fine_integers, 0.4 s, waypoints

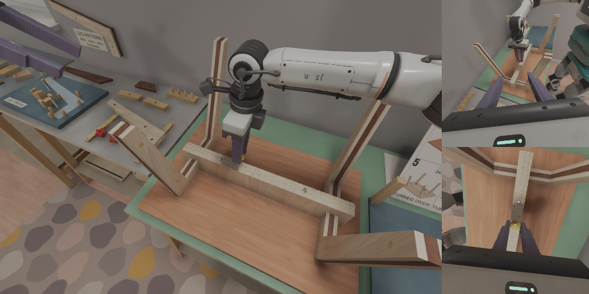R 491 -51 155, -1 0 -100, 90 -43 -1, 27. L 514 288 411, 3 -82 -57, -100 -3 0, 66. Base. Head 0 50. Camera 147 0 591, 65 0 -76, 0 -100 0
49093,-5132,15499,-26534,-16789,159,2659,51356,28760,41146,16711,-16235,8750,6581,0,0,0,-6,8680

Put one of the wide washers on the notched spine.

51535,215,13747,-26544,-16796,-14,0,51312,28788,41113,16699,-16236,8746,6581,-2,-4,-4,-36,8672
